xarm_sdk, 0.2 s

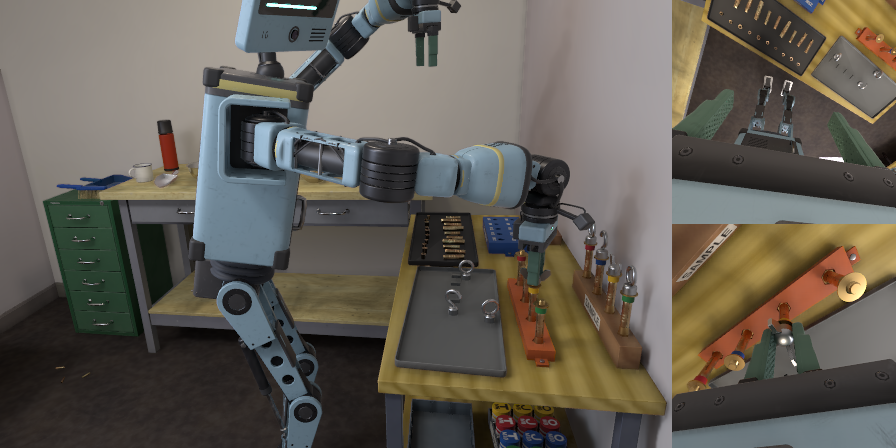R 541 -459 121, 0 0 -100, -65 -76 0, 21. L 453 26 536, 1 0 -100, 0 -100 0, 110. Base. Camera 72 -1334 558, 8 95 -31, 99 -10 -6
right.set_servo_cartesian([541.1, -458.9, 120.6, 179.8, -0.1, -40.3])
right.set_gripper_position(161)
left.set_servo_cartesian([453.3, 26.3, 536.2, -179.9, -0.5, 0.0])
left.set_gripper_position(850)
base.move(0.0, 0.0, 0.0)

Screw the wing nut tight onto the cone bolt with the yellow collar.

right.set_servo_cartesian([540.5, -457.9, 120.7, 179.8, -0.1, -68.6])
right.set_gripper_position(0)
left.set_servo_cartesian([453.3, 26.3, 536.3, -179.9, -0.5, 0.0])
base.move(-0.1, 0.1, 0.0)
